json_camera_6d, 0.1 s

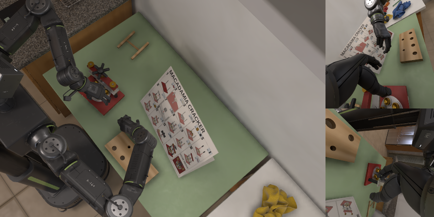R -140 54 1452, 12 -42 90, -99 -8 10, 44, tips 13 11 104, 20 67 106, 5 68 106, -8 34 55, -18 32 50. L -277 -35 1426, -5 33 94, -98 -22 3, 61, tips 12 -2 105, 20 -76 106, 6 -76 106, -8 -33 56, -18 -33 49. Base. Camera 1550, 4 -33 -94
{"right": {"position": [-0.140, 0.054, 1.452], "rotation": [-0.027, 0.904, 0.427, -0.992, -0.076, 0.099], "gripper": 0.044, "thumb": [0.013, 0.011, 0.104], "index": [0.020, 0.067, 0.106], "middle": [0.005, 0.068, 0.106], "ring": [-0.008, 0.034, 0.055], "little": [-0.018, 0.032, 0.050]}, "left": {"position": [-0.277, -0.035, 1.426], "rotation": [-0.213, 0.919, -0.330, -0.976, -0.216, 0.028], "gripper": 0.061, "thumb": [0.012, -0.002, 0.105], "index": [0.020, -0.076, 0.106], "middle": [0.006, -0.076, 0.106], "ring": [-0.008, -0.033, 0.056], "little": [-0.018, -0.033, 0.049]}, "base": [0.000, 0.000, 0.000]}

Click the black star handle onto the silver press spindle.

{"done": true}
